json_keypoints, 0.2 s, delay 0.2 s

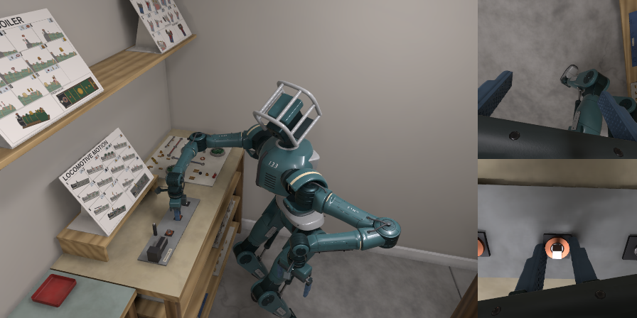R 510 -104 25, 0 0 -100, -33 -94 0, 30. L 189 420 33, 0 0 -100, 42 -91 0, 110. Base. Camera 695 1104 1107, -31 -78 -54, -93 36 2
{"right": {"points": [510.6, -104.1, 144.6, 518.3, -80.9, 24.6, 502.0, -127.6, 24.7]}, "left": {"points": [189.1, 419.9, 153.1, 216.6, 360.9, 33.2, 161.8, 478.7, 33.1]}, "base": [0.0, 0.0, 0.000]}

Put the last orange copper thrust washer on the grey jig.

{"right": {"points": [510.6, -104.1, 148.6, 520.5, -74.4, 28.5, 499.8, -134.0, 28.6]}, "base": [0.1, 0.0, 0.000]}
